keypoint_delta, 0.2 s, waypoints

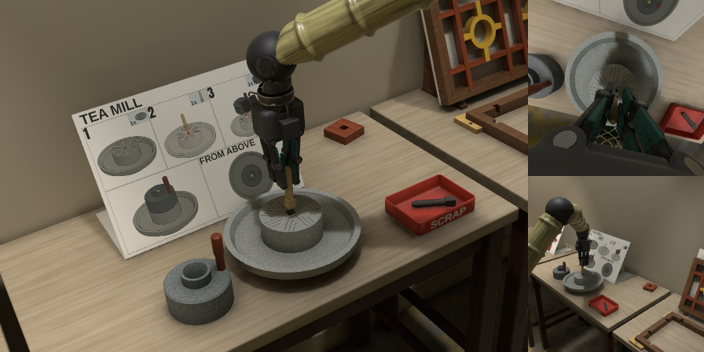R -29 693 1075, 1 100 0, 88 0 48, 14. Camera 858, -5 54 84, 100 9 0

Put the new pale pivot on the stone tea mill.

R498507501513501506489501493
